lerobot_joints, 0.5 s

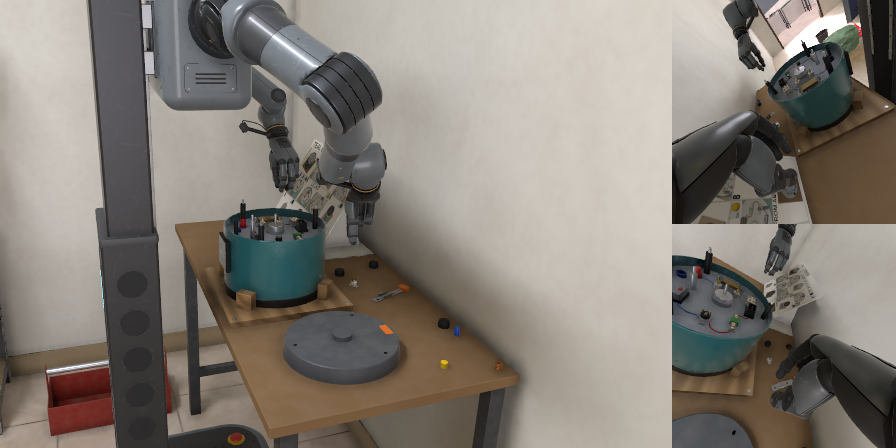R joints 26 74 -78 129 32 -25 16, 361 -124 211, -1 1 -100, 44 90 1, 9, tips 17 29 124, 25 64 125, 6 44 75, -13 40 66. L joints -1 91 -40 117 116 -36 -81, 331 330 203, 0 0 -100, -17 99 0, 22, tips 17 -28 123, 25 -66 124, 6 -66 124, -13 -41 67. Torso joints 836. Base. Camera -178 -1300 682, 37 87 -33, 93 -37 5
{"right_j1.pos": 26.0, "right_j2.pos": 73.7, "right_j3.pos": -78.4, "right_j4.pos": 128.7, "right_j5.pos": 31.5, "right_j6.pos": -25.5, "right_j7.pos": 15.9, "right_grip.pos": 9, "right_thumb_x.pos": 17.1, "right_thumb_y.pos": 28.7, "right_thumb_z.pos": 123.8, "right_index_x.pos": 25.1, "right_index_y.pos": 64.3, "right_index_z.pos": 125.1, "right_middle_x.pos": 5.6, "right_middle_y.pos": 43.8, "right_middle_z.pos": 74.8, "right_ring_x.pos": -13.1, "right_ring_y.pos": 39.9, "right_ring_z.pos": 66.4, "left_j1.pos": -1.4, "left_j2.pos": 90.7, "left_j3.pos": -39.8, "left_j4.pos": 117.5, "left_j5.pos": 116.1, "left_j6.pos": -36.4, "left_j7.pos": -81.3, "left_grip.pos": 23, "left_thumb_x.pos": 16.8, "left_thumb_y.pos": -27.5, "left_thumb_z.pos": 123.0, "left_index_x.pos": 25.3, "left_index_y.pos": -66.2, "left_index_z.pos": 124.4, "left_middle_x.pos": 5.6, "left_middle_y.pos": -66.1, "left_middle_z.pos": 124.1, "left_ring_x.pos": -13.1, "left_ring_y.pos": -40.5, "left_ring_z.pos": 66.6, "t1.pos": 836.1, "forward.pos": 0.0, "left.pos": 0.0, "turn_left.pos": 0.0}

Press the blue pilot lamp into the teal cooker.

{"right_j1.pos": 10.4, "right_j2.pos": 68.1, "right_j3.pos": -63.8, "right_j4.pos": 123.3, "right_j5.pos": 14.8, "right_j6.pos": -31.2, "right_j7.pos": 36.7, "right_grip.pos": 10, "right_thumb_x.pos": 17.2, "right_thumb_y.pos": 28.8, "right_thumb_z.pos": 123.8, "right_index_x.pos": 24.8, "right_index_y.pos": 64.5, "right_index_z.pos": 125.2, "right_middle_x.pos": 5.6, "right_middle_y.pos": 43.4, "right_middle_z.pos": 74.6, "right_ring_x.pos": -13.2, "right_ring_y.pos": 39.9, "right_ring_z.pos": 66.6, "left_j1.pos": -1.3, "left_j2.pos": 90.7, "left_j3.pos": -39.8, "left_j4.pos": 117.5, "left_j5.pos": 116.0, "left_j6.pos": -36.4, "left_j7.pos": -81.2, "left_grip.pos": 23, "left_thumb_x.pos": 16.9, "left_thumb_y.pos": -27.9, "left_thumb_z.pos": 123.1, "left_index_x.pos": 25.2, "left_index_y.pos": -66.4, "left_index_z.pos": 124.0, "left_middle_x.pos": 5.6, "left_middle_y.pos": -66.2, "left_middle_z.pos": 124.1, "left_ring_x.pos": -13.2, "left_ring_y.pos": -40.5, "left_ring_z.pos": 66.7, "t1.pos": 836.1, "forward.pos": -0.1, "left.pos": 0.0, "turn_left.pos": 0.0}
